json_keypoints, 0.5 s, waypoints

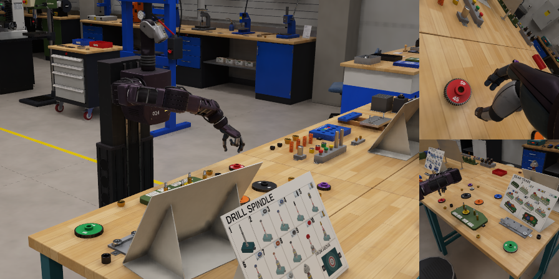R 415 137 962, -1 0 -100, 82 57 -1, 42, tips 12 12 104, 20 66 105, 5 67 105, -8 34 56, -18 33 50. Base. Camera 1747 -1627 1671, -61 74 -29, 77 64 2
{"arm": {"points": [415.5, 137.4, 1081.6, 389.3, 119.0, 961.8, 440.1, 154.7, 961.3], "thumb": [12.3, 11.9, 104.2], "index": [20.4, 66.5, 105.4], "middle": [5.4, 66.7, 105.2], "ring": [-8.1, 33.5, 55.6], "little": [-17.9, 32.9, 49.8]}, "base": [0.0, 0.0, 0.000]}

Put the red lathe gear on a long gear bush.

{"arm": {"points": [411.2, 175.7, 1033.8, 385.9, 157.7, 913.8, 436.4, 193.9, 913.8], "thumb": [12.4, 11.6, 105.0], "index": [20.4, 66.6, 105.4], "middle": [5.4, 66.2, 105.1], "ring": [-8.1, 33.4, 55.6], "little": [-17.7, 32.9, 49.7]}, "base": [0.2, -0.1, 0.000]}
